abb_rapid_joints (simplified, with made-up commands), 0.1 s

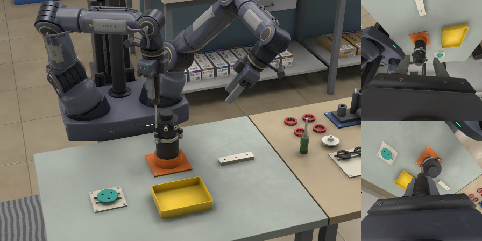R joints -18 37 38 73 -34 93 12, 432 26 289, 0 0 -100, -70 72 0, 29. L joints 28 31 32 65 -3 99 -107, 485 251 270, -20 -54 -82, 94 -34 0, 61. Torso joints 530. Base. Camera 1968 -352 1146, -82 24 -52, 30 95 -2
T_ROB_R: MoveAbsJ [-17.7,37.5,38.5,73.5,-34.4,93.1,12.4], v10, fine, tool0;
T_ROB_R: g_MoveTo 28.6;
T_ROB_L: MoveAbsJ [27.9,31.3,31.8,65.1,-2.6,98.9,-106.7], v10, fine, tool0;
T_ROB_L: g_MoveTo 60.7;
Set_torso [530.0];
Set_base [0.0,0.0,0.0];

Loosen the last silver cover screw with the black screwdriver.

T_ROB_R: MoveAbsJ [-21.2,36.1,31.9,73.2,-30.8,91.8,37.6], v300, fine, tool0;
T_ROB_R: g_MoveTo 18.6;
Set_base [-0.1,0.0,0.0];
